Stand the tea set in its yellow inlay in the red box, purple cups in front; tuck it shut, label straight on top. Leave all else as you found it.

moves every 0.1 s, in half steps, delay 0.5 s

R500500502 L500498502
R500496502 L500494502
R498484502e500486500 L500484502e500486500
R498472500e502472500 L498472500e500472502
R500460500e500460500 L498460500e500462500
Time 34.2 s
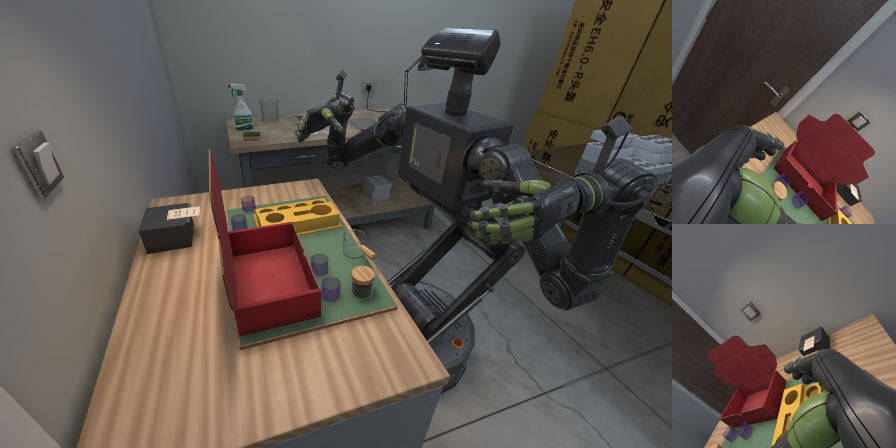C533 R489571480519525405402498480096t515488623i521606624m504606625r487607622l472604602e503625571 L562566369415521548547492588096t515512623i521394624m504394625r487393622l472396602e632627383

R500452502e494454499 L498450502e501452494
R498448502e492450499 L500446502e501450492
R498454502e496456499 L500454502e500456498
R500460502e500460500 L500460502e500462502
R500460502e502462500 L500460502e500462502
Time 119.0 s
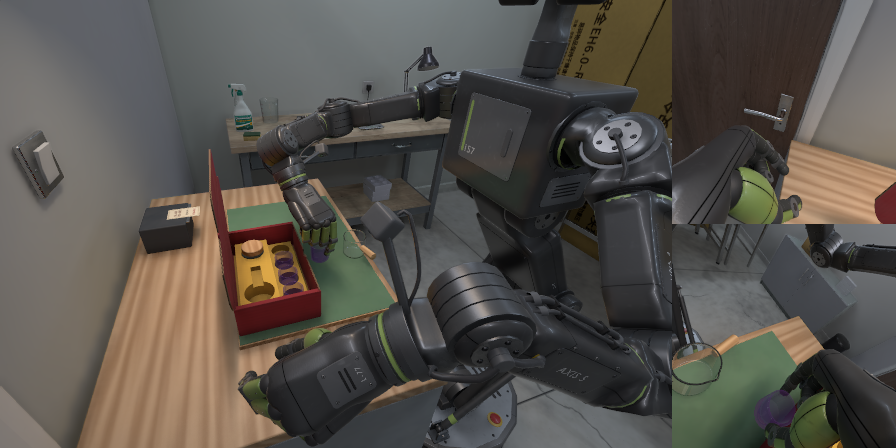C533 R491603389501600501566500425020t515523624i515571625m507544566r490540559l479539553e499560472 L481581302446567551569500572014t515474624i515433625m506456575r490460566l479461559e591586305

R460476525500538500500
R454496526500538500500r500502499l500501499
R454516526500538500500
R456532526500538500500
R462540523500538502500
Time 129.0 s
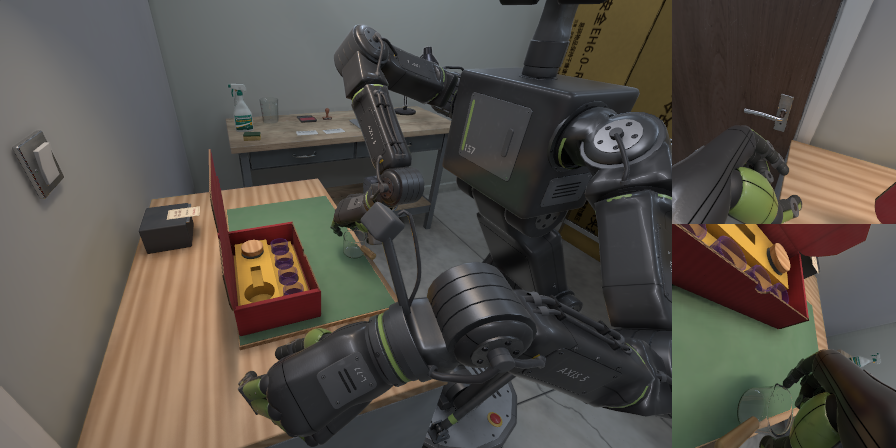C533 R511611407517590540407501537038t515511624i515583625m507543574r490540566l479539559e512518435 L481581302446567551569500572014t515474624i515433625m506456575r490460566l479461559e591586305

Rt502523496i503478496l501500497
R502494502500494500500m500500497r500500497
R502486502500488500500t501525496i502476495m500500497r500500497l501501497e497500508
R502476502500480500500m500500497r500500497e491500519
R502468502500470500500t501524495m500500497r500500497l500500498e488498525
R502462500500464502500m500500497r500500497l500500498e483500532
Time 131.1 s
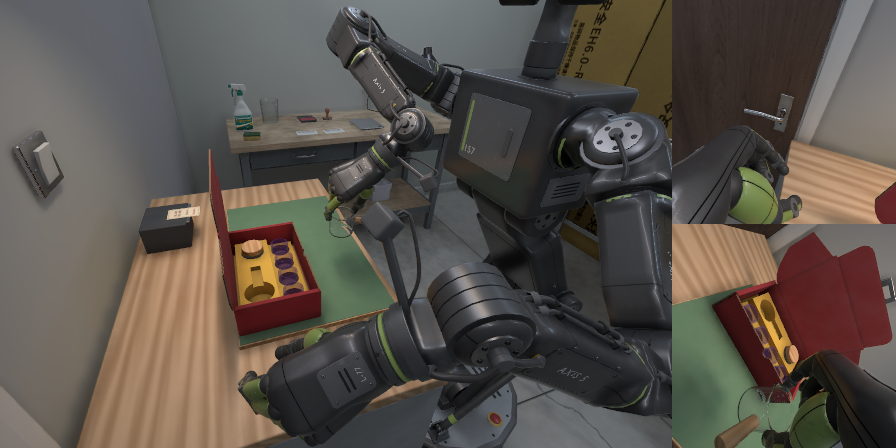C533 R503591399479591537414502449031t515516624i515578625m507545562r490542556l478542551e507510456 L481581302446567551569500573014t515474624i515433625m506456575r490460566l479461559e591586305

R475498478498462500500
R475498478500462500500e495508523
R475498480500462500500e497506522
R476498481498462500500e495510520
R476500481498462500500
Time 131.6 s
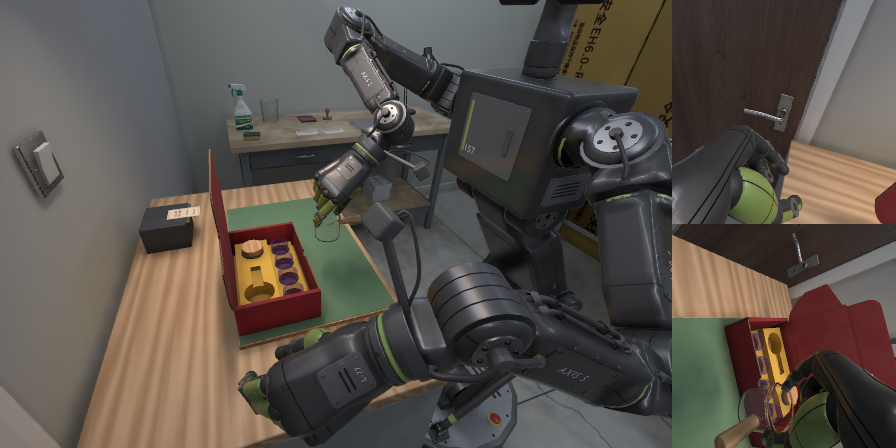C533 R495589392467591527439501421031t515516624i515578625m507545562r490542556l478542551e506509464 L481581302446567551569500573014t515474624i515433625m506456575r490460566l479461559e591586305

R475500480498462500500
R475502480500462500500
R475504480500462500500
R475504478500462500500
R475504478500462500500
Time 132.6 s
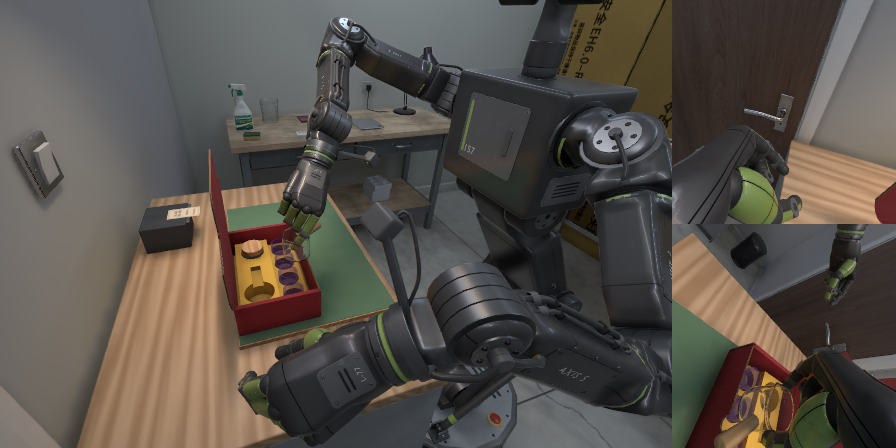C533 R480591377459591498507501400031t515516624i515578625m507545562r490542556l478542551e503514471 L481581302446567551569500573014t515474624i515433625m506456575r490460566l479461559e591586305

R476508481500462502500
R476508481500462502500
R475510480500460502500
R476514483500462502500
R478516485500464502500
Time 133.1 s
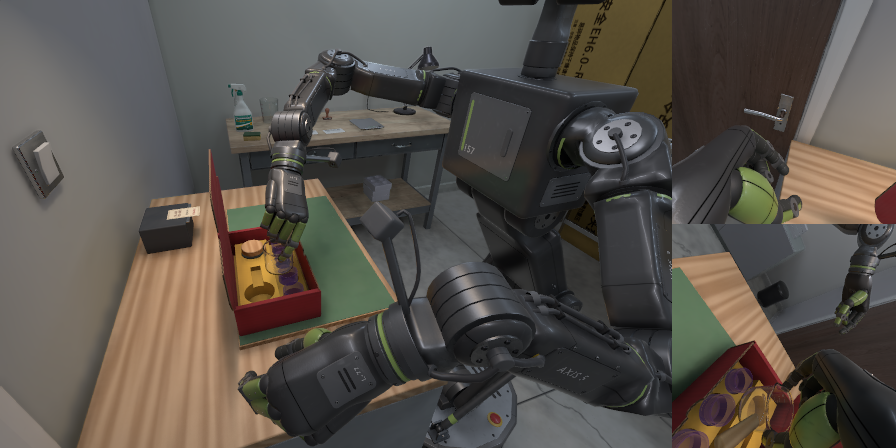C533 R473593371463591484539500408031t515516624i515578625m507545562r490542556l478542551e499530471 L481581302446567551569500573014t515474624i515433625m506456575r490460566l479461559e591586305

R485512490500472502500
R495508495500482502500
R498504502500492502500
R499500504500498500500
hold
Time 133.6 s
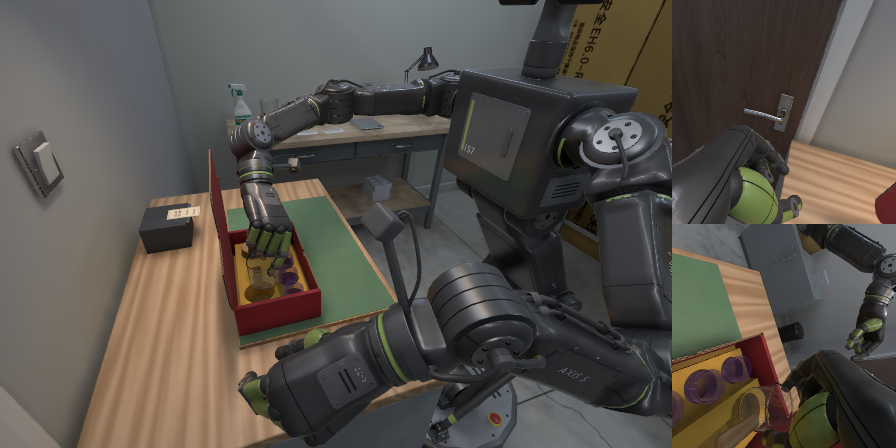C533 R466597364471591470571500430031t515516624i515578625m507545562r490542556l478542551e499546458 L481581302446567551569500573014t515474624i515433625m506456575r490460566l479461559e591586305

hold
R501500504
R501504504
R501510504
R504514503
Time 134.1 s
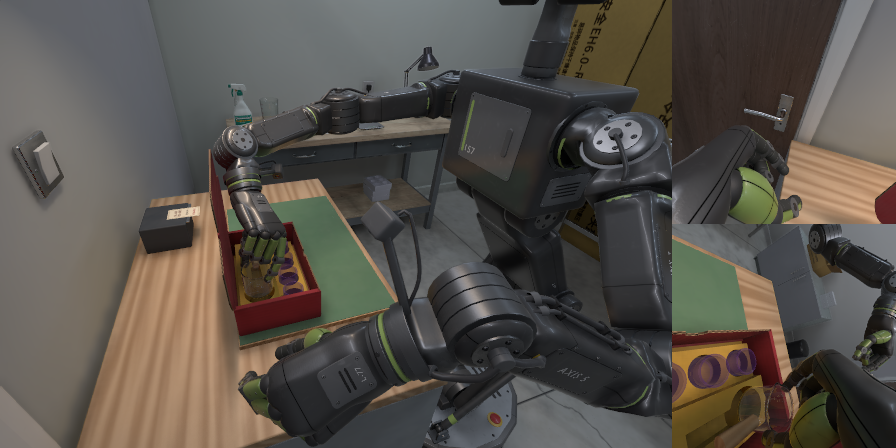C533 R464599362475591467580499439030t515516624i515578625m507545562r490542556l478542551e502549447 L481581302446567551569500573014t515474624i515433625m506456575r490460566l479461559e591586305

R504520503
R504524503
R503528505
R503528505
R503522505
R504512503
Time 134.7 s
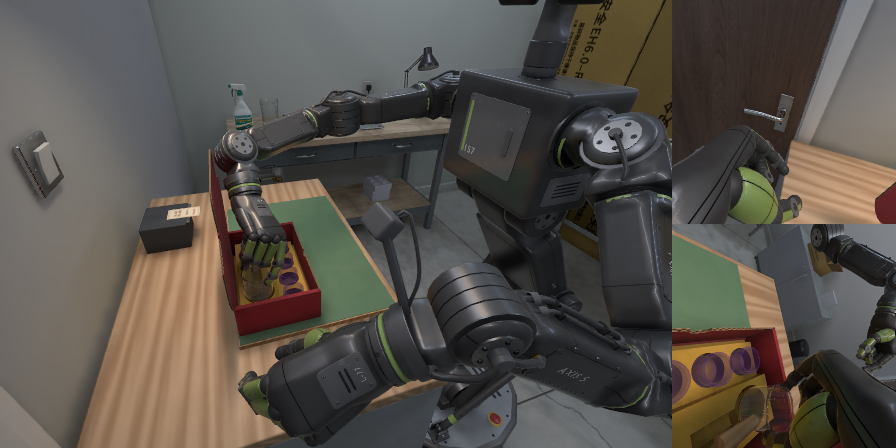C533 R464601362475591467579500439030t515516624i515578625m507545562r490542556l478542551e502550447 L481581302446567551569500573014t515474624i515433625m506456575r490460566l479461559e591586305

R504504503t500523495r500501500
hold
hold
R501498504
Rt500518497i502481497 Lt500504500i500496500
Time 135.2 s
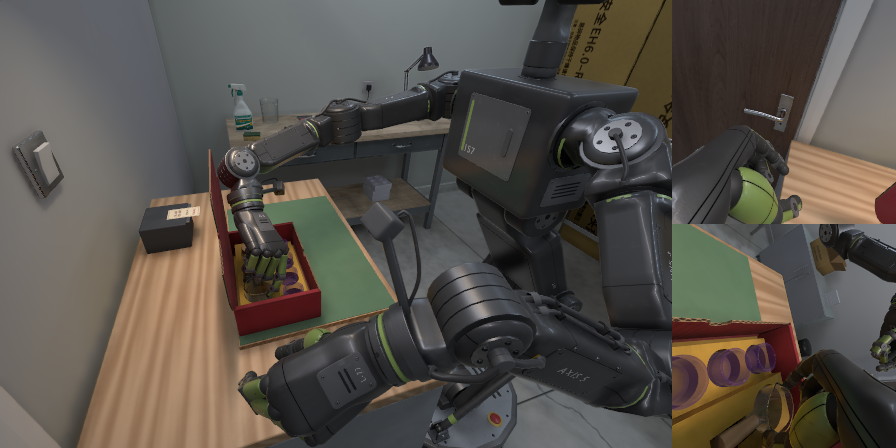C533 R464609362475591467579500439030t515516624i515578625m507545562r490542556l478542551e503555446 L481581302446567551569500573014t515474624i515433625m506456575r490460566l479461559e591586305

Rt500506499i501494499
Rt500499500i500501500 Lm500500499
Rt500497500i500503500
Rt500495500i500504500
Rt501493500i500506500m500499505r500498503l500498503
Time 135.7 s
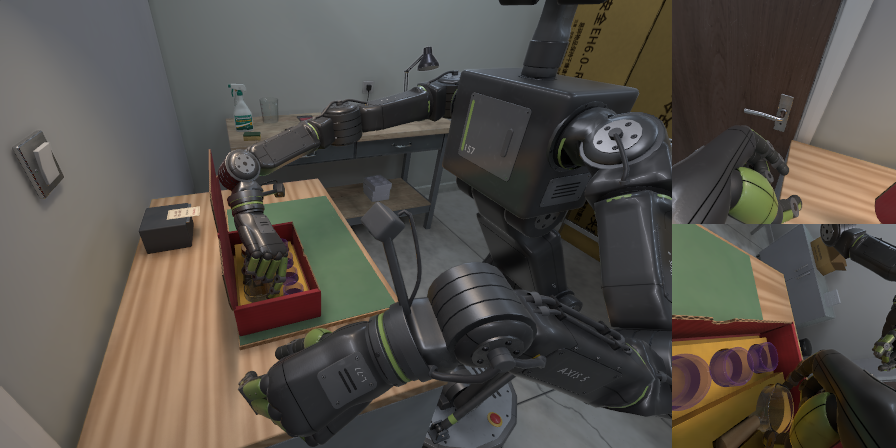C533 R464610362475591467579500439031t514516624i515578625m507545562r490543556l478542551e503555445 L481581302446567551569500573015t515474625i515432625m506456575r490460566l479461559e591586305

Rt501496500i500504500m500498507r500497504l500499503
Ri500501500m500499509r500498506l501498506
Rm500500506l501499503
Rm500501504
Rr500500502l500500502e505510495
Rr500500502
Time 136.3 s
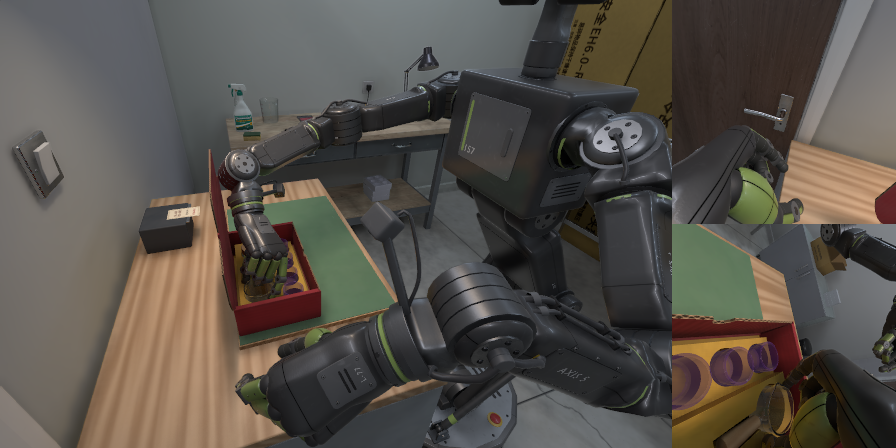C533 R464610362475591467579500439037t514511624i515582625m507545563r490543556l478542551e503555445 L481581302446567551569500573020t515477624i515429625m506456574r490460566l479461559e591586305

Rt500501500m500500501r500500502e507518491
Rr500500502l500500502
Re508518489
R504490503
R505482505l501499500
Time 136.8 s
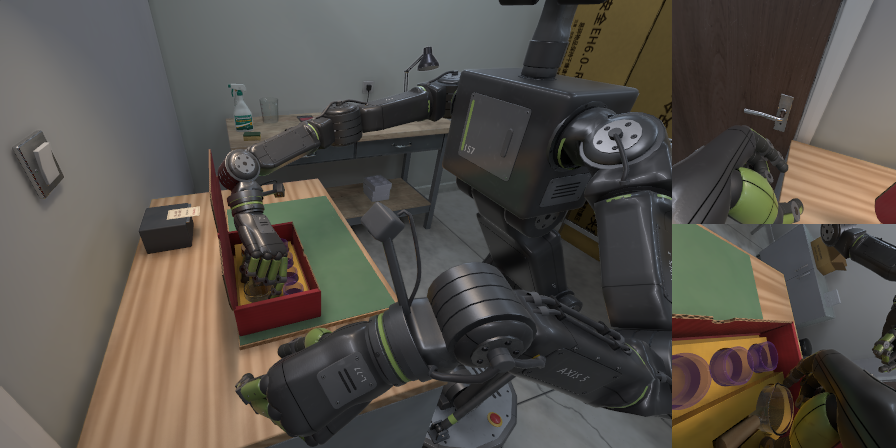C533 R464610362475591467579500439041t515508624i515585625m507544573r490540563l479540557e504556445 L481581302446567551569500572020t515477624i515429625m506456574r490460566l479461559e591586305

R503466505496508499500
R505458507494516497500
R511456510491522495500
R515456510487530494500
R516460512487534494500
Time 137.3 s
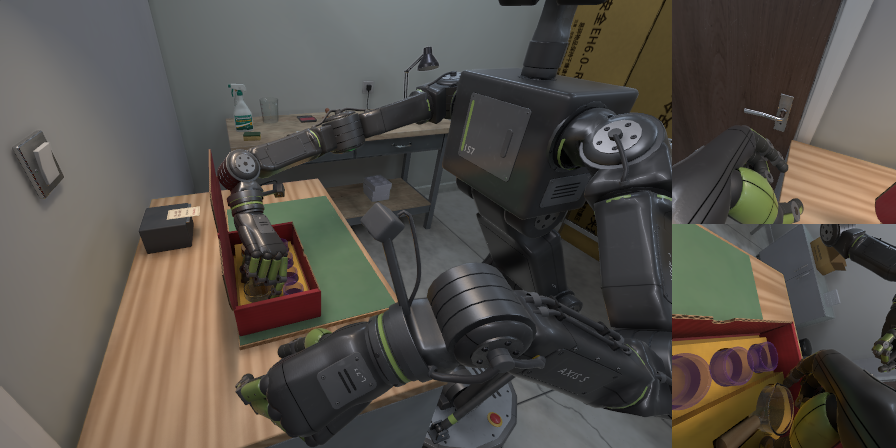C533 R464609362475591467579499439040t515509624i515585625m507544574r490540566l478540559e505560445 L481581302446567551569500573020t515477624i515429625m506456574r490460566l479461559e591586305

R514460514487534494500
R514460514485534494500
R512460514485532492500
R510460516485532492500
R506458515485534494500
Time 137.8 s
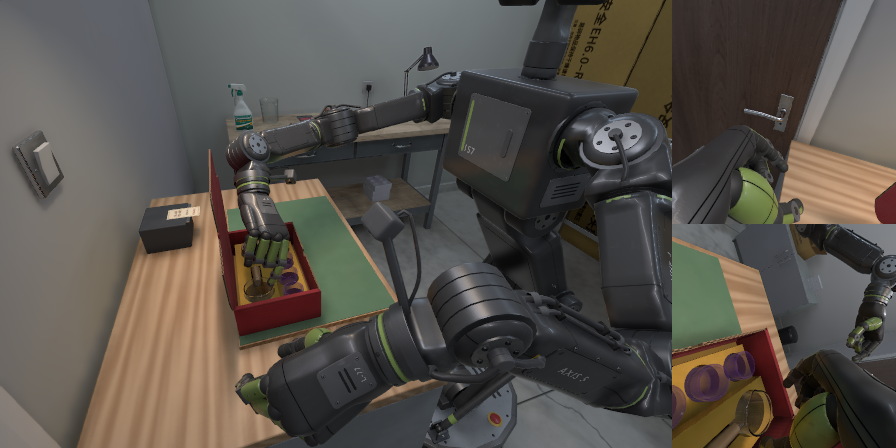C533 R465600363473590466570494429040t515509624i515585625m507544574r490540566l479539559e501561457 L481581302446567551569500572020t515477624i515429625m506456574r490460566l479461559e591586305

R504458515485534494500
R502458514487534492500
R500458514487534492500
R500458514485536492500
R498460514485536494500
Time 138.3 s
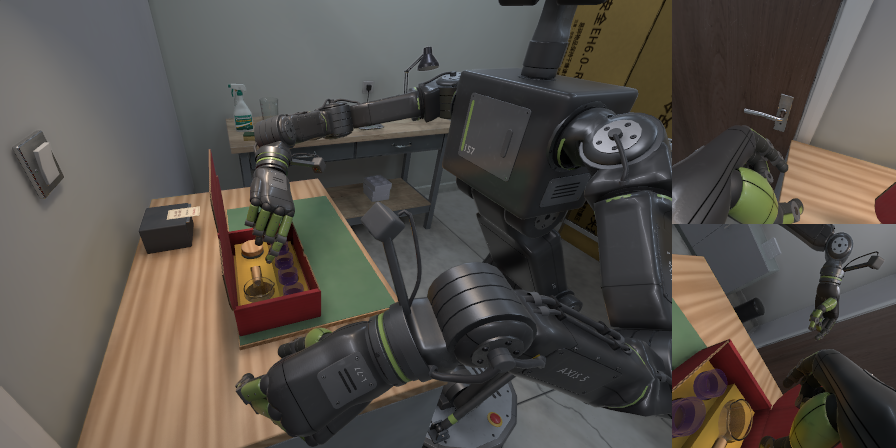C533 R468589366466587464540479411040t515509624i515585625m507544574r490540566l479539559e499560473 L481581302446567551569500572020t515477624i515429625m506456574r490460566l479461559e591586305

R494460513487534494500
R492460513487534492500
R492458513485534492500 L501498504
R492460513487534494500 L502500514500504500500
R488462512487534494500 L504504529498508500500
